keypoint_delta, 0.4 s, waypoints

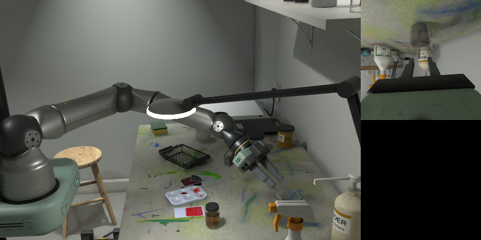R 246 571 1052, 62 56 -55, 67 0 74, 35. Base. Camera 698, -1 34 94, 100 4 0

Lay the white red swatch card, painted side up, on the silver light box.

R480471518495499493506498505
